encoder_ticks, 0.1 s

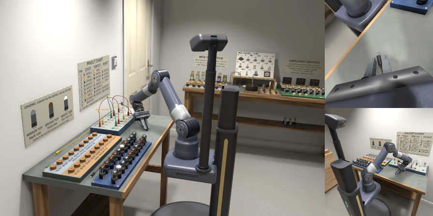R joints 36 50 72 4 101 6, 374 -207 19, -51 46 -72, 67 74 -1, 18. Torso joints 378. Base. Camera -168 1675 767, 21 -93 -29, -97 -23 3
2456,2622,2870,2095,3193,2114,18,378,0,0,2048

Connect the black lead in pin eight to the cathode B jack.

2456,2626,2869,2095,3189,2114,18,378,0,0,2048
